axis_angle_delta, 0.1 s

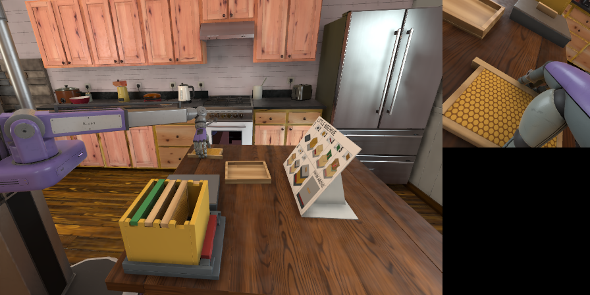R 737 264 16, 21 -5 -98, -26 -97 0, 93, tips 16 -13 120, 21 106 118, 4 106 122, -13 108 118, -28 99 100. Base. Camera 716 -886 494, 8 93 -37, 99 -10 -3

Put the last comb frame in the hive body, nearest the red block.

position: 0.0 -0.1 -0.1; rotation: -0.13 0.19 -0.97 0.2; gripper: 9.0; thumb: -0.1 1.4 0.1; index: -0.1 -1.4 0.4; middle: 0.0 -0.7 0.2; ring: 0.0 -0.3 0.2; little: 0.0 -0.2 0.1
base: 0.0 0.0 0.0
